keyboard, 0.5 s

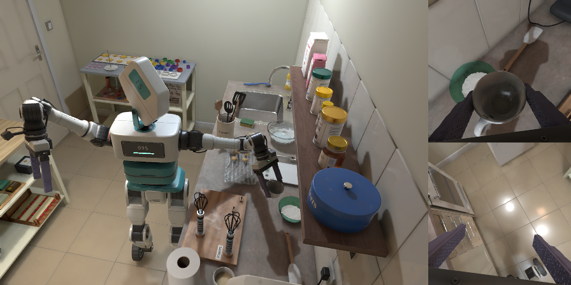R -598 784 746, -1 94 -34, -68 25 69, 128. L 327 1003 942, 39 81 -44, -76 1 -65, 87. Base. Camera 1193, 2 61 79, 100 -4 0

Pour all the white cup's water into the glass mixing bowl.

L> a31 f6 s115 k3 e11 l1 x13
